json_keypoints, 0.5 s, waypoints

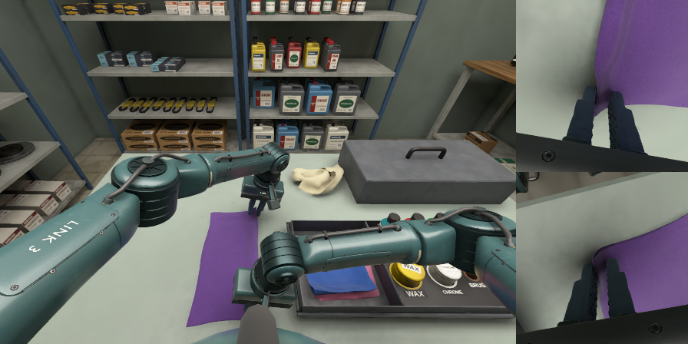R 291 11 23, 0 23 -97, 0 97 23, 12. L 553 11 24, 2 24 -97, 1 97 24, 15. Base. Head 0 40. Camera 114 0 546, 77 0 -64, 0 -100 0
{"right": {"points": [290.8, -16.2, 140.3, 290.7, -4.0, 19.9, 290.8, 26.7, 27.1]}, "left": {"points": [551.6, -17.5, 140.9, 553.7, 28.1, 28.6, 553.3, -6.0, 20.2]}, "base": [0.0, 0.0, 0.000], "head": [0.000, 0.697]}

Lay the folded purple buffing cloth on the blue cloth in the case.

{"right": {"points": [291.8, -21.7, 142.2, 291.7, -13.7, 20.8, 291.8, 25.7, 30.1]}, "left": {"points": [551.8, -21.9, 143.1, 553.9, 25.5, 31.1, 553.4, -13.9, 21.7]}, "base": [0.0, 0.3, 0.000], "head": [0.000, 0.698]}
